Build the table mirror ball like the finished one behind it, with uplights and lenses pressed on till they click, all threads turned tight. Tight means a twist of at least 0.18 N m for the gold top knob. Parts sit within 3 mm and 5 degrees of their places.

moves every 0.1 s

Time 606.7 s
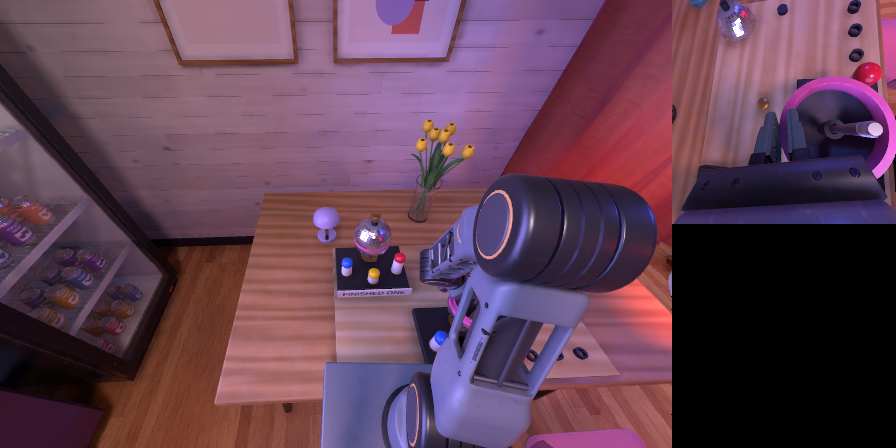C546 R591653338569570518521505402011e547542289

R500505501
hold
hold
hold
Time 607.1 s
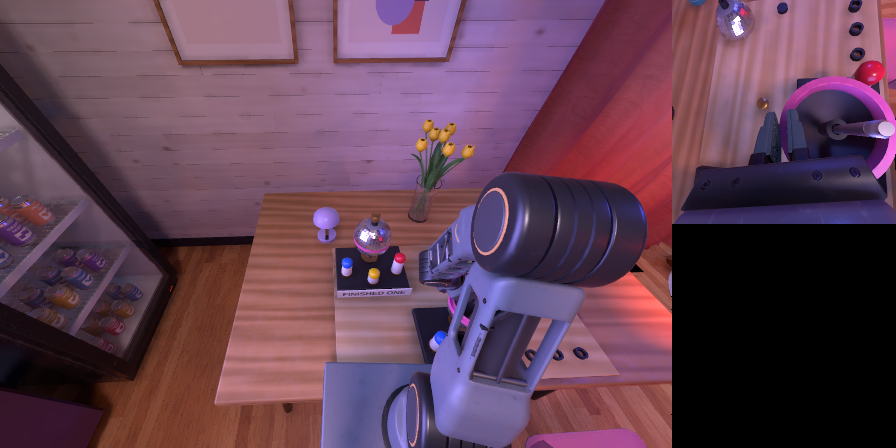C546 R591654338569570518521504402011e548543290

R500500500500500500515
hold
hold
hold
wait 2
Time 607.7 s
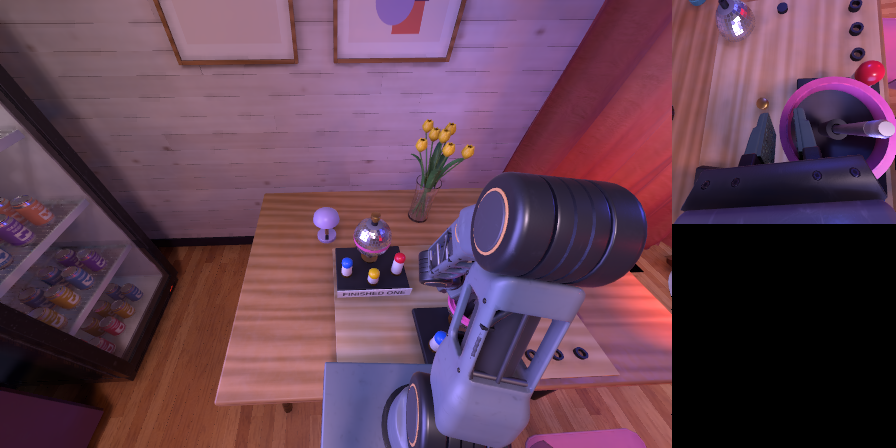C546 R591654338569570518521504402026e548543290

hold
hold
R498497499
R496492498
R498486502
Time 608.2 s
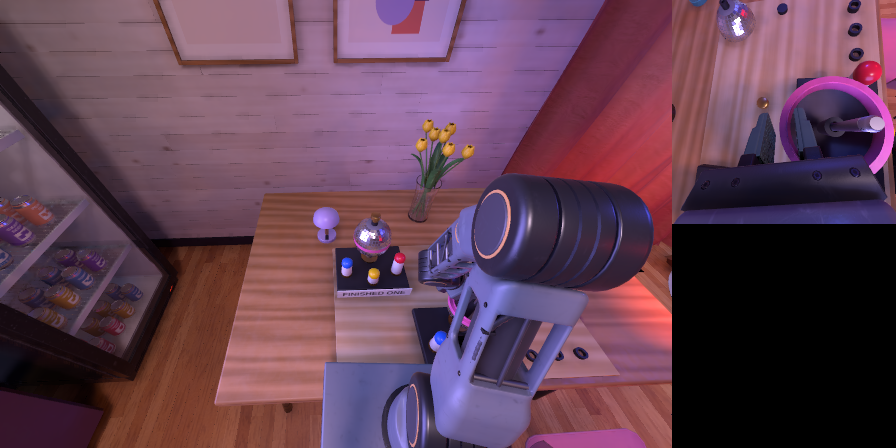C546 R590652337569570518521504402026e547542288

R503482509500500499500
R515484519500501498500
R530488529500502497500
R541495534500503497518
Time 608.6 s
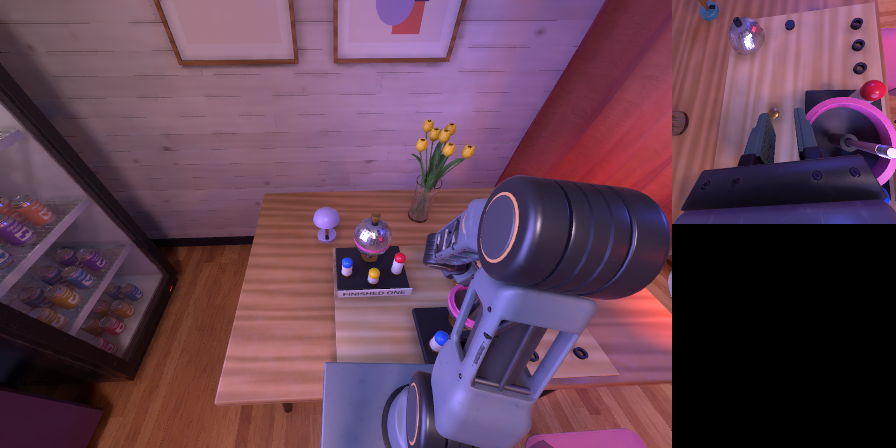C546 R597645345572568517519504402026e549542288

R547502533500503496500
R549509530500503495500
R551515527500504494500
R552519525500504494500
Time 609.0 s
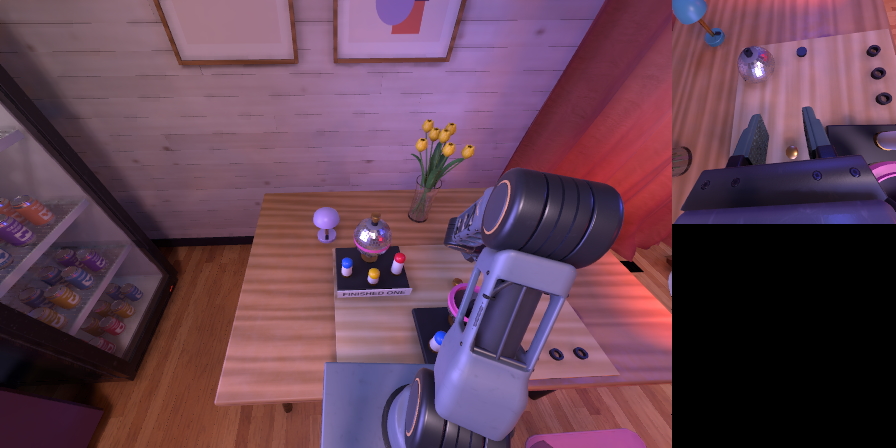C546 R619649358577563512514502401044e559551302

R551521523500504494500
R551522521500503494500
R552522521500503495500
R553520521500504495500
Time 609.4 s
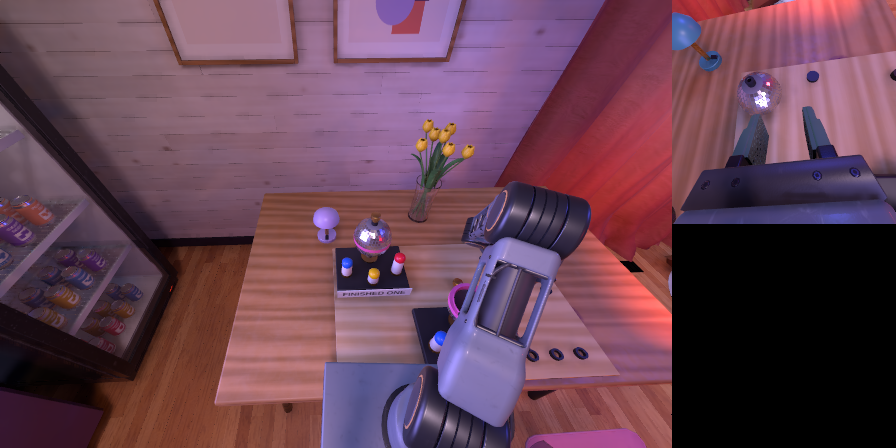C546 R642658368582557507508500400044e572567314

R553517522500503495500
R550514523501502495500
R546510523501502496500
R536506519
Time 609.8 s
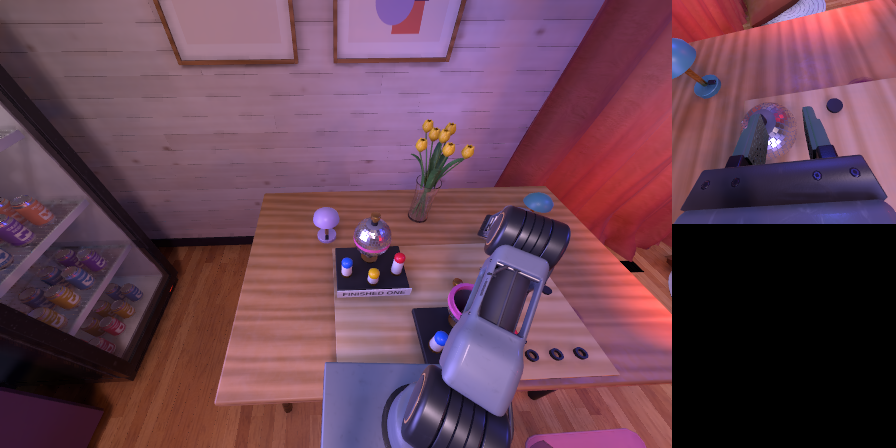C546 R664665377586551503504500400044e583586320

R524503514500500498500
R513501508
hold
hold
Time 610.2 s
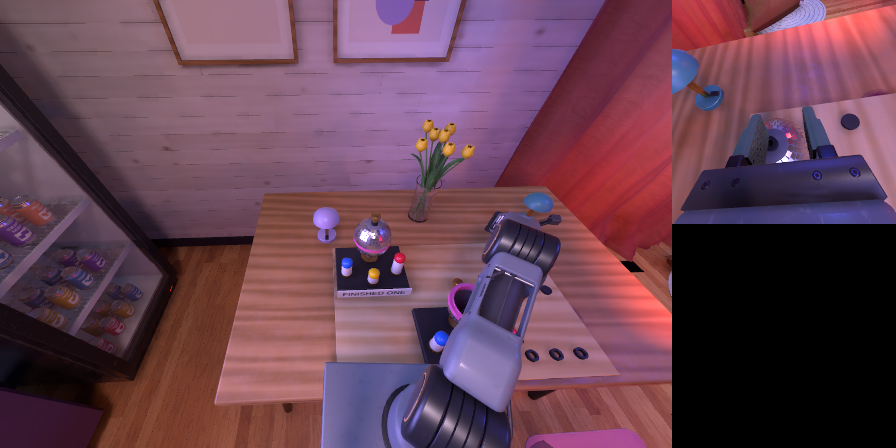C546 R671666381587550503503500400044e585594322

R500501500500500500500
hold
hold
R494499506
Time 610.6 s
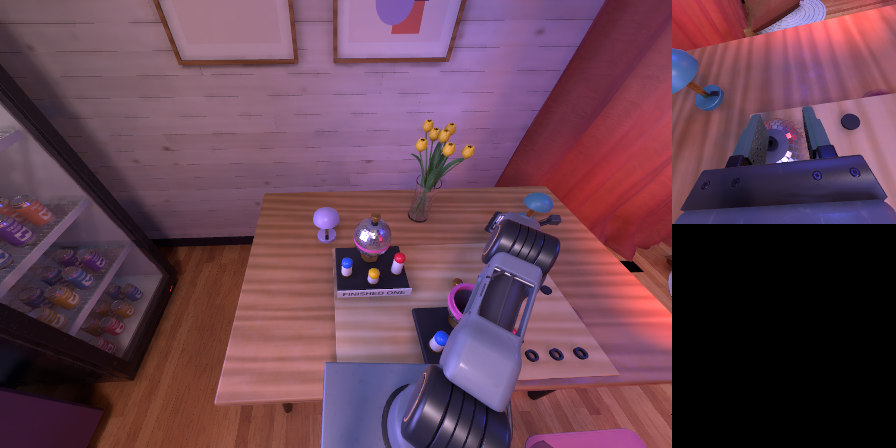C546 R671666381587550503503500400044e586594322

R488499513
R487501516500501500500
R489502514
R493502509
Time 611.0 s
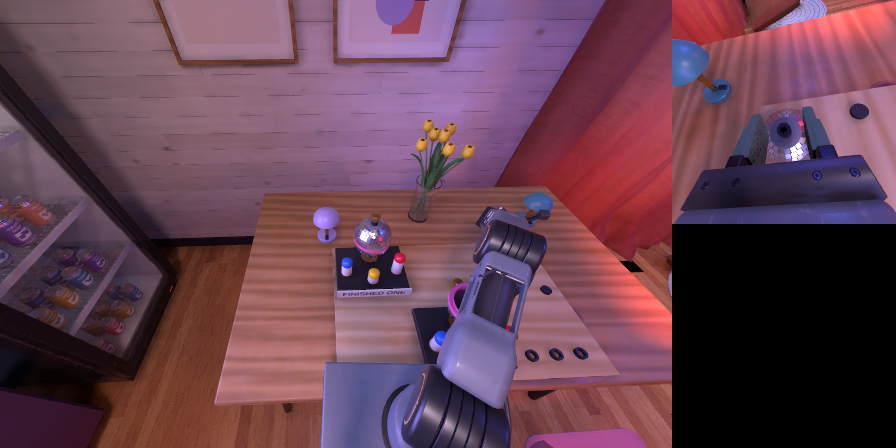C546 R666666387587550502502500400044e583597325

hold
hold
hold
R506505500
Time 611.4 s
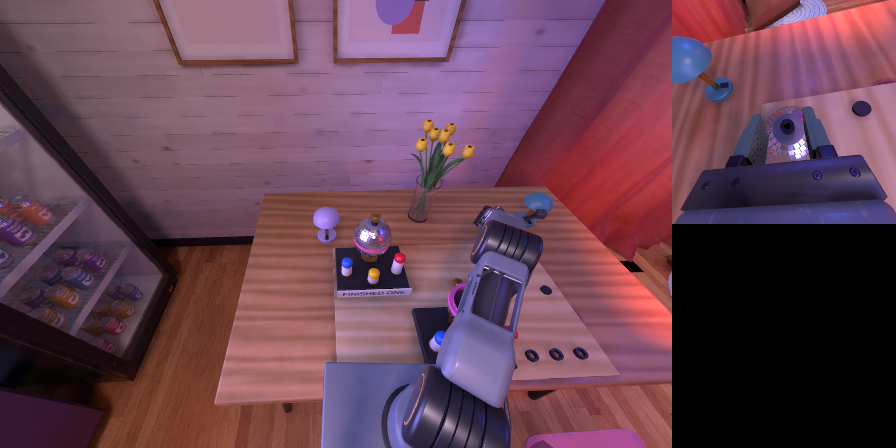C546 R666666388587550502502500400044e582598325

R511510500500499501500
R511514500
R508513500
R504509500
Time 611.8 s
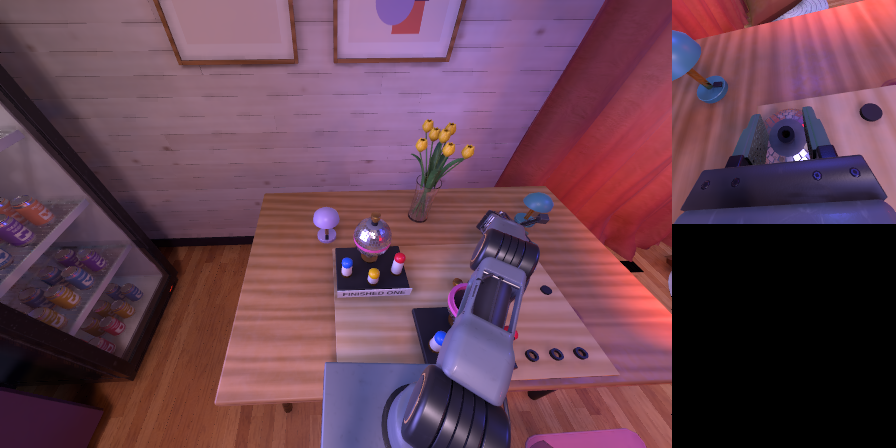C546 R670672388586551503503500400044e585604325

hold
hold
R500500501500500500465
hold
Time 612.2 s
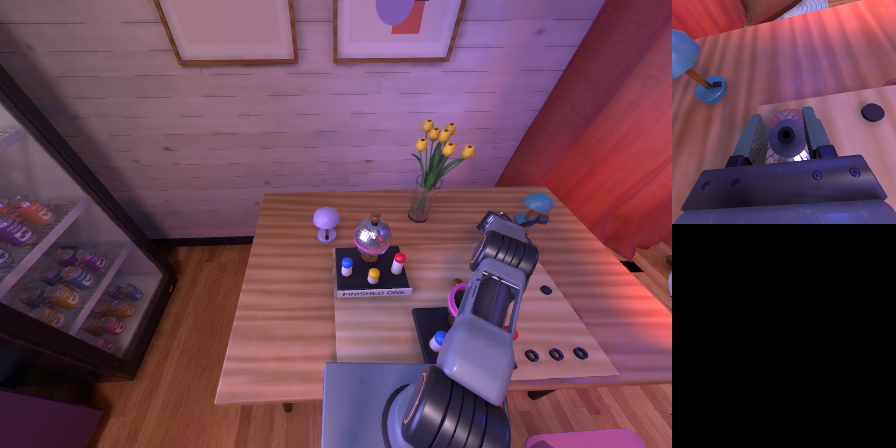C546 R670672388586551503503500400044e585605325

R500500500
hold
hold
hold
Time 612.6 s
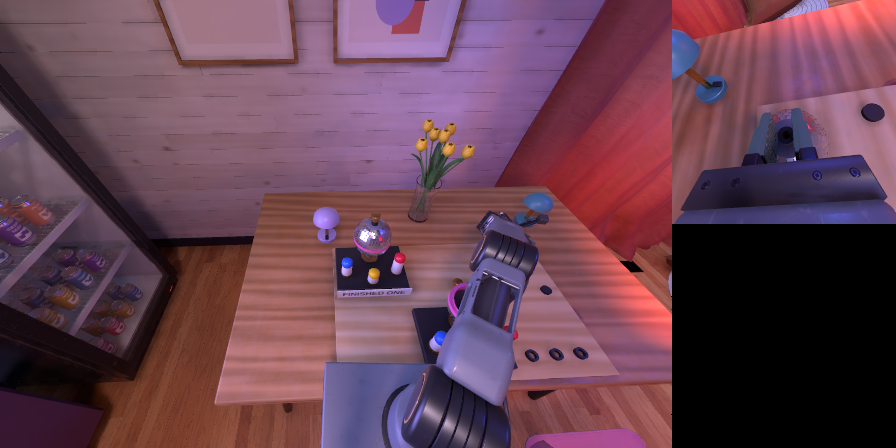C546 R670672388586551503503500400021e585605325

hold
hold
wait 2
R499493499
R496485496500501500500
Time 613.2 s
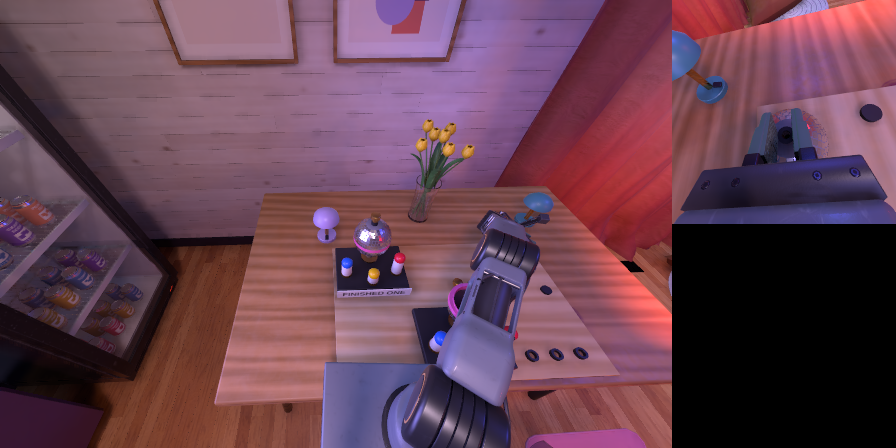C546 R670670387586551503503500400020e585604325

R486474489501502500500
R476468480500503500500
R468464472500504500500
R464464468500505500500
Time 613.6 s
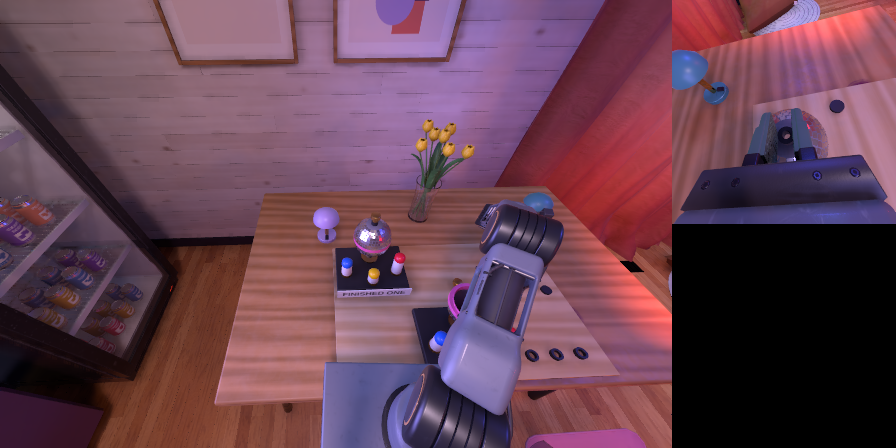C546 R658656378586551499499501400020e580584321

R462464467500506500500
R461464465500507500500
R461465465499507500500
R462466465499507500500
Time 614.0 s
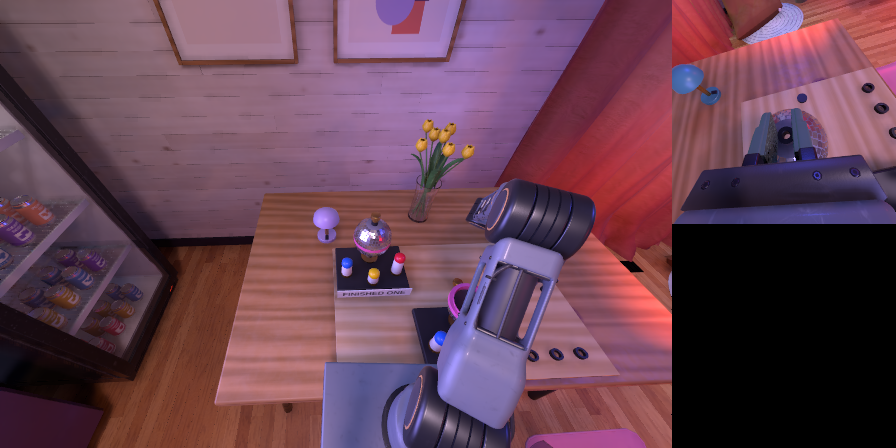C546 R641641364586550491490500401020e569562311

R462466466500507500500
R461466465500507500500
R461467465500507500500
R461467465500507500500
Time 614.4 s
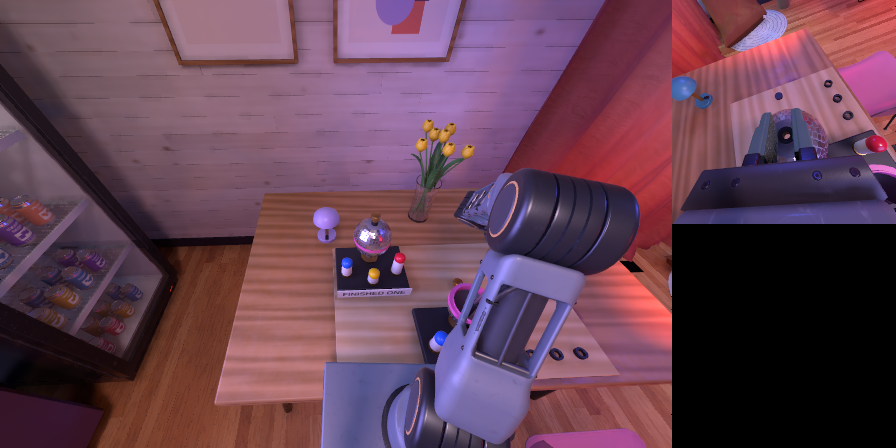C546 R624626349585550484480501402020e557548297

R461467465499507500500
R460469464499507500500
R459472464500506500500
R459475464500505500500
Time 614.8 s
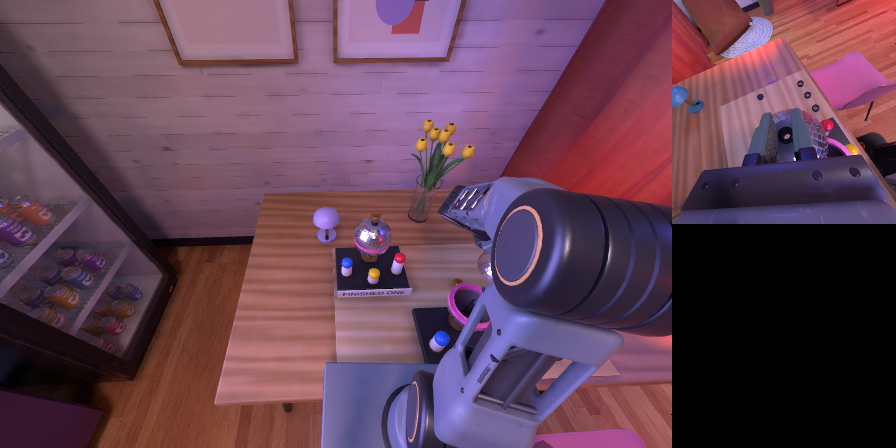C546 R605612333583550476472501404020e547539279

R462484466500504501500
R468494472500503501500
R480504482499502500500
R491514492
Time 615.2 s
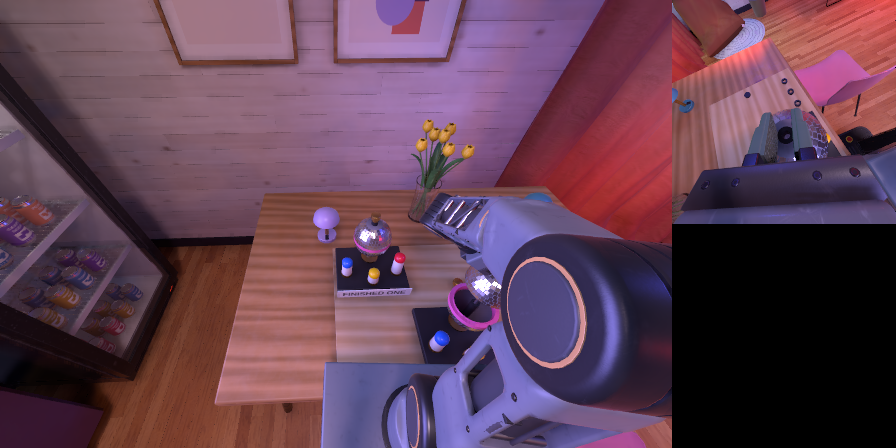C546 R594611323582550473469500405020e543537267

R497526498
R499534499
R500529500
R500519500
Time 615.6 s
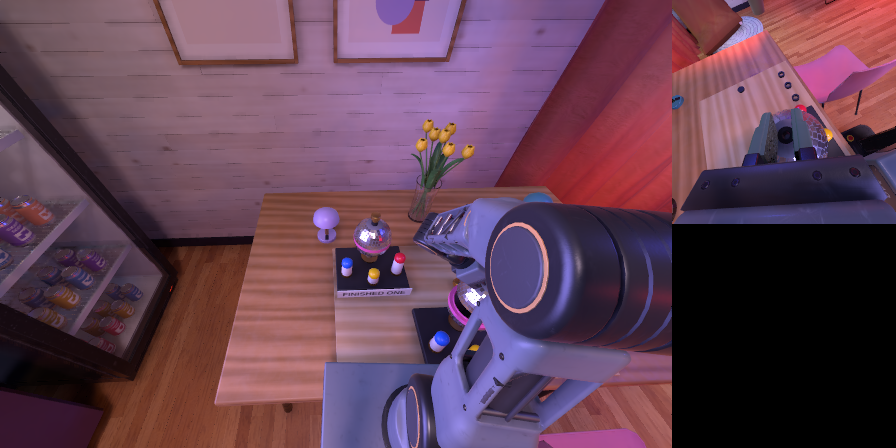C546 R593624323582550473469500405020e544538275

R500509500
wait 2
R500500500
hold
R499504501
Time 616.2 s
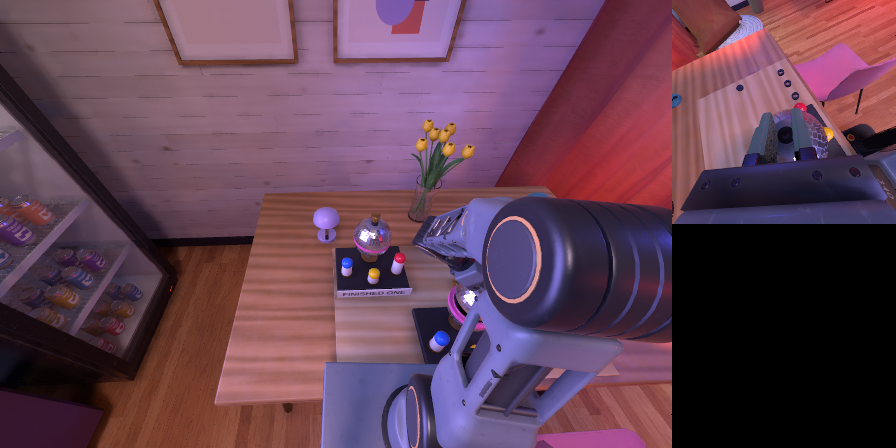C546 R593625323582550473469500405020e544539277

R499508501
R499509501
R500508500
R500505499
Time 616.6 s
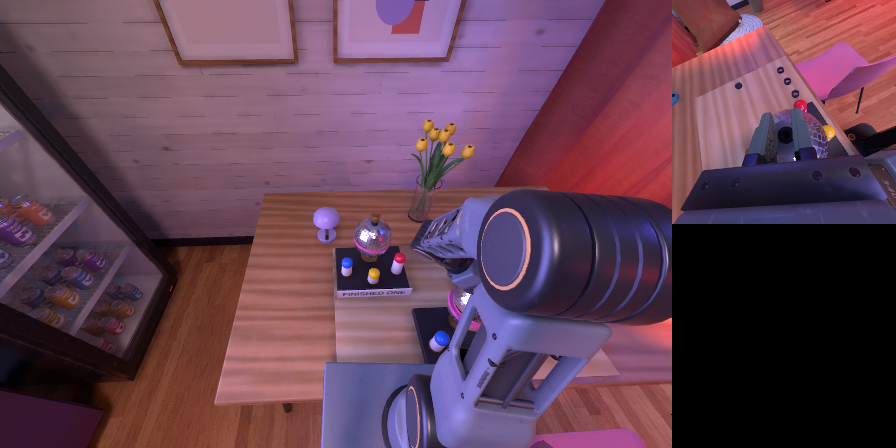C546 R593629323582550473469500405020e544540281

R500502500
hold
hold
R500503500
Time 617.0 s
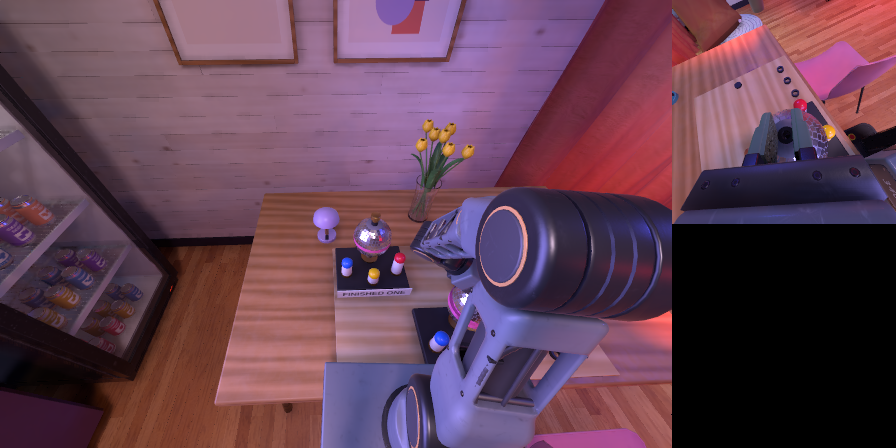C546 R593630323582550473469500405020e544540281

R500507500
R500509500
R500509500
R500509500
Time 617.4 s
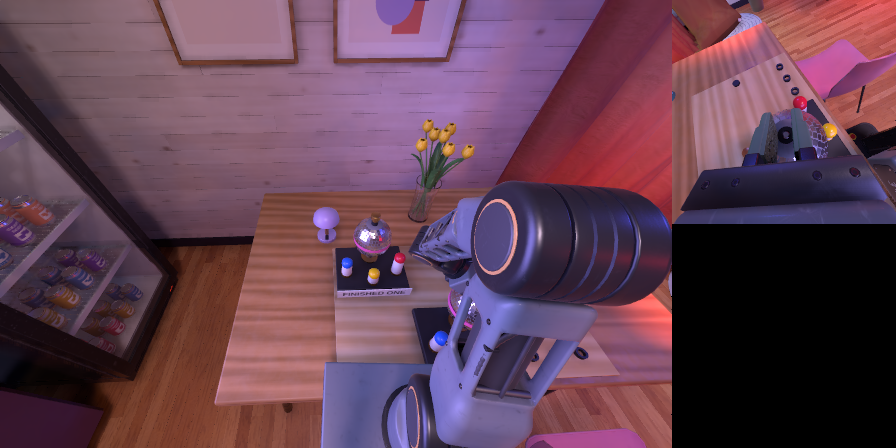C546 R593634323582550473469500405020e545541284

R500508500
hold
R500504500
hold
hold
R500500501500500500500
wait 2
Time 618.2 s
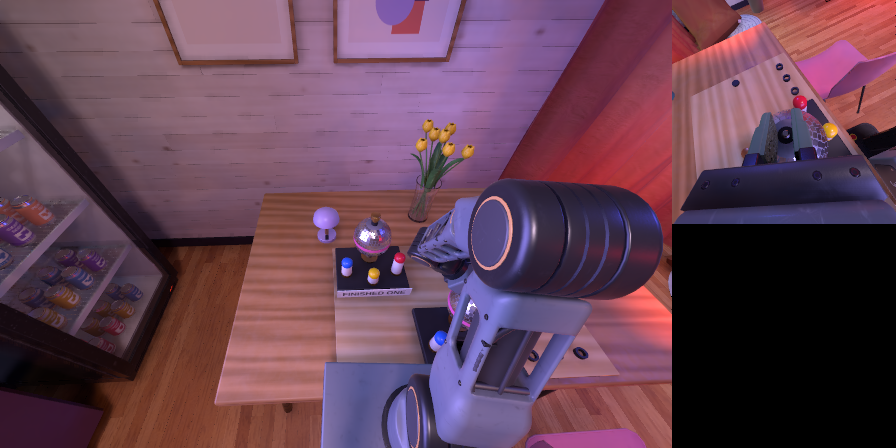C546 R593634323582550473468500405020e545541286

hold
R500500500
hold
hold
hold
R500500500500500500513
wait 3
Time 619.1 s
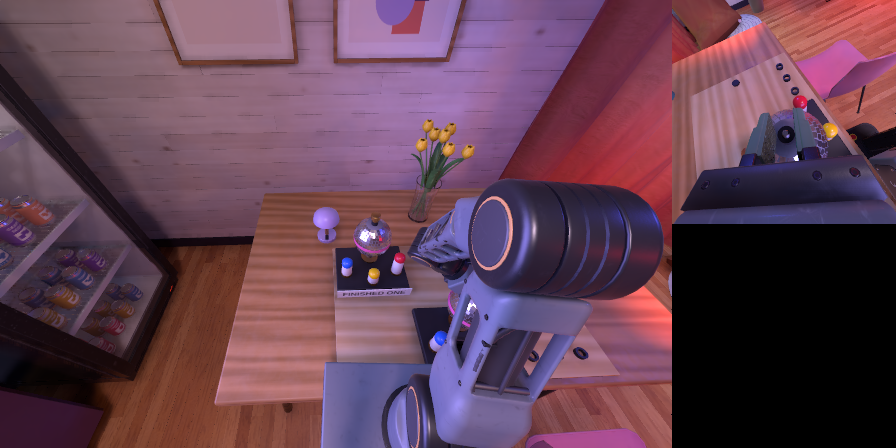C546 R593635323582550473469500405029e545541286

hold
hold
R499499501
R494497502500500501500
R488495505
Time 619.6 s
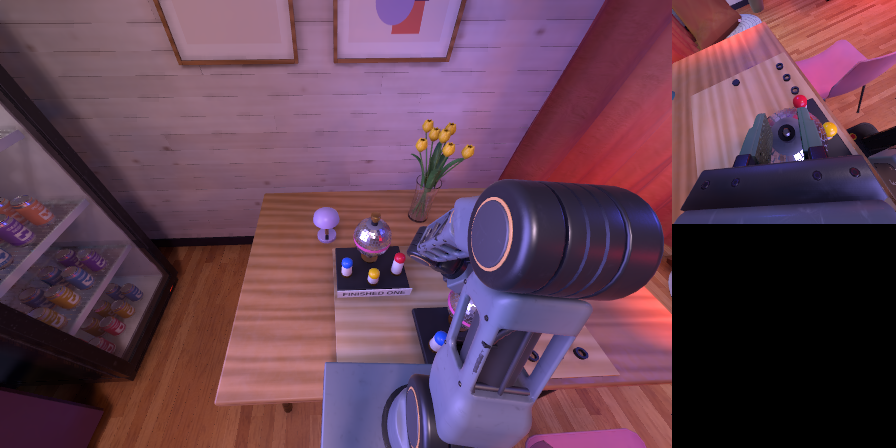C546 R592634323582550473469500405033e544541285

R484494512501499503500
R484496522502498508519
R489506536502496514500
R495519547502494519500
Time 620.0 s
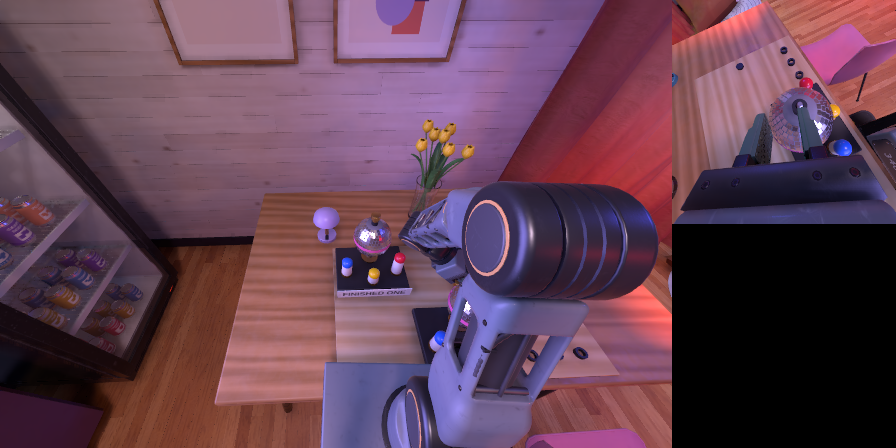C546 R586633334576560477472499404038e543541287

R504531549503492524500
R512538544504491528500
R517543534504491530500
R520547527504491530500
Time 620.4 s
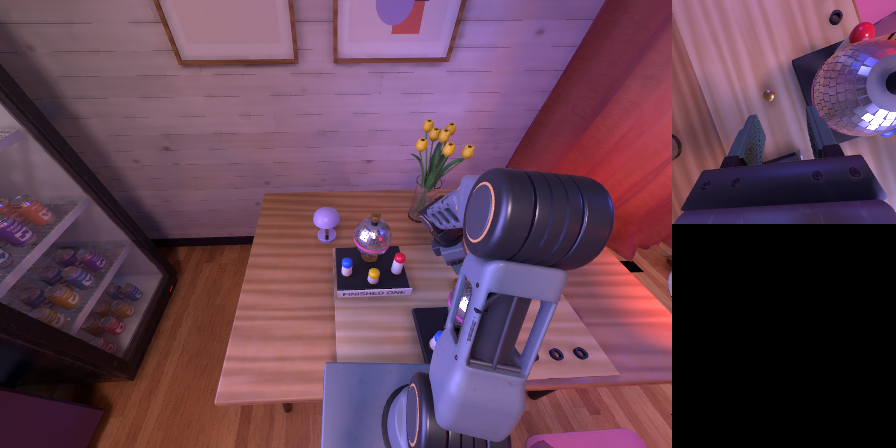C546 R590649352548587488485495401052e551547298

R522551519504491529500
R522553512504492528500
R521550506504493523500
R519543502504494517500
